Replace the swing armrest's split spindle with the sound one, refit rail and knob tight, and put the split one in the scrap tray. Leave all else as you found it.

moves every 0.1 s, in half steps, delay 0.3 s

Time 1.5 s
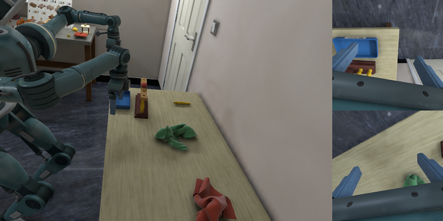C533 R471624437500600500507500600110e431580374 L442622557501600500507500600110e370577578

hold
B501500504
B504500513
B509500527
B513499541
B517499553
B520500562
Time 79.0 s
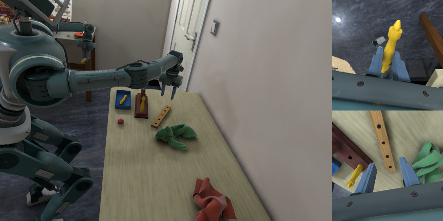C533 R527638496500600500593500463045e488584432 L384655611496596472599500486019e329598579

L585498393509526460500
L587500395511530456500
L587500395515530454500
L589498395519530451500
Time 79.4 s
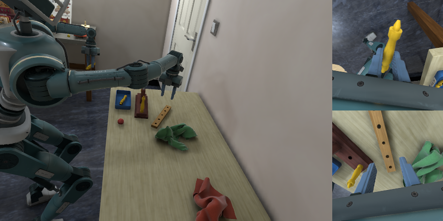C533 R527638496500600500593500463045e488584432 L401655589507596474596486476019e326597578

L593496393523530451500
L593496395525530453500
L595498395529530455500e561534520
L593496397531528455500e577546518
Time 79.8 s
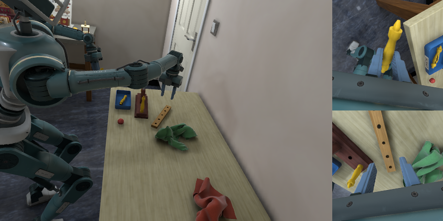C533 R527638496500600500593500463045e488584432 L419655567532592480580462454019e326597578

L595492399535526455500e594562513
L595494401537524457500
L597494405541522457500
L597492407545520457500
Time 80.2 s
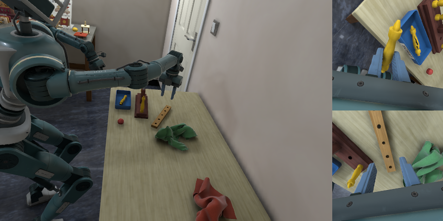C533 R527638496500600500593500463045e488584432 L440655542560579489550452428019e343608582

L601490411553518454500
L603488417557516452500
L594490429555512456500
L580492443549508464500
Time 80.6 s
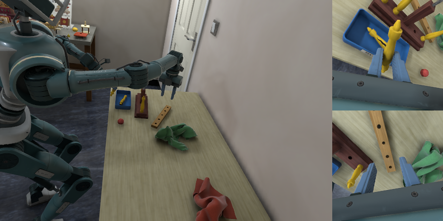C533 R527638496500600500593500463045e488584432 L457654524578563497527462412019e362622579

L561496464537506475500
L545498481523504483500
L528500495512502492500
L518500501
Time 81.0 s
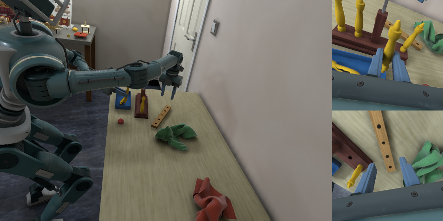C533 R527638496500600500593500463045e488584432 L478651507594533508511495401019e386637565

L510500504
L506500502
hold
hold
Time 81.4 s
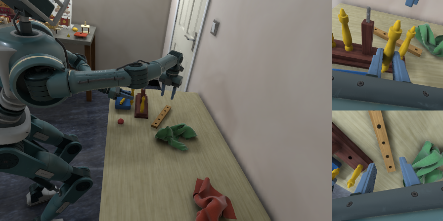C533 R527638496500600500593500463045e488584432 L483651506596527509509502400019e389638563

L500500500
hold
R500502500
R500508502 L506500500
R498520504500500500506 L514500502
R496538508500498500500 L526502503
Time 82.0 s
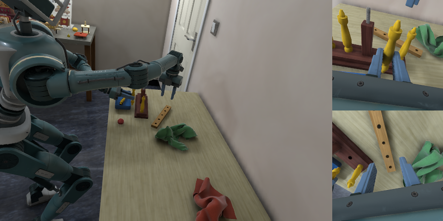C533 R527638496500600500593500463045e488584432 L484651506596527509509502400019e389638563

R496552510 L534502505
R496558514500496500500 L542504505
R494558512 L544504505
R496544510 L538504505
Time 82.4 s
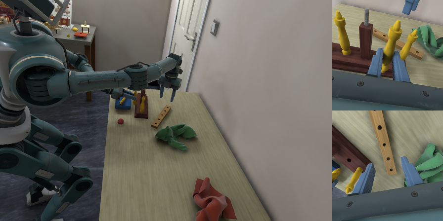C533 R527645497500600500593500464051e488588433 L488651507596527509509502400019e391637562

R498528506 L528504503
R500512504 L516504502
L508504500
hold
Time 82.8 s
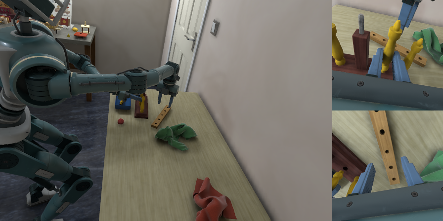C533 R526654499500600500594500465051e488592435 L496652507596527509509502400019e395636560

R500500500500498500500
hold
hold
hold
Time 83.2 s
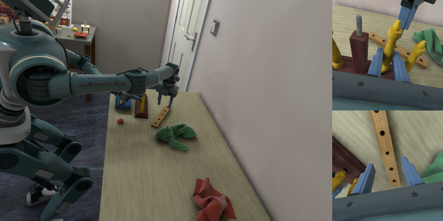C533 R526655499500600500594500465051e488593435 L498653508596527509509502400019e396636560

L500502502500498500500
hold
L500506500
L500510500
L500512500
L500510500
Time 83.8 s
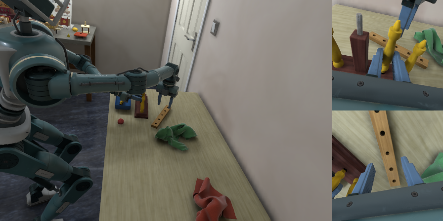C533 R526655499500600500594500466051e488593436 L497653508596527510510502401019e396637559

L500514500500500502500
R500500500 L500516500
L500518500
L500522500
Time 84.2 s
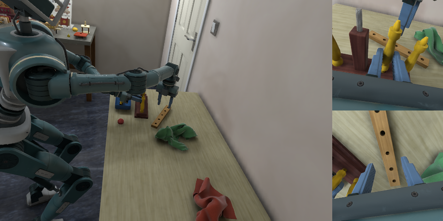C533 R526655499500600500594500466051e488593436 L497654508596527510510502401019e396638559

L500524502
L500526502
L500530502
L500530502
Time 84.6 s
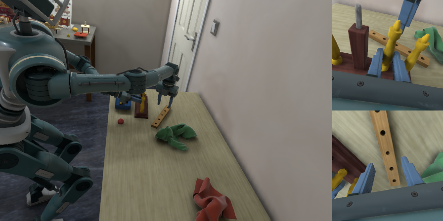C533 R526655499500600500594500466051e488593435 L497655507596526510510502401019e395638558

L500530502
L500530502
hold
L502502500500500502500
